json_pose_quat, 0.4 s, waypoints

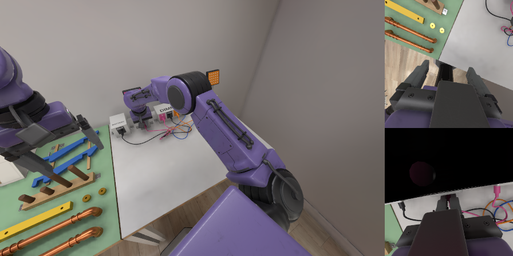R 681 -207 869, 25 -6 -97, -25 -97 0, 11. L 422 40 1117, 0 0 -100, 0 -100 0, 94. Base. Head -42 46. Camera 111 -55 1381, 52 -47 -72, -67 -74 0
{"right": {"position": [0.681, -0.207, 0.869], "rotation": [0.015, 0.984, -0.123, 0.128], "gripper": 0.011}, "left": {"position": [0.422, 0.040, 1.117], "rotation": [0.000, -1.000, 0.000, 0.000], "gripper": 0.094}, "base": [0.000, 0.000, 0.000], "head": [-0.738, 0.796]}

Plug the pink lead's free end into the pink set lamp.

{"right": {"position": [0.680, -0.206, 0.869], "rotation": [0.015, 0.984, -0.122, 0.129], "gripper": 0.027}, "left": {"position": [0.422, 0.041, 1.117]}, "base": [-0.001, 0.000, -0.001]}
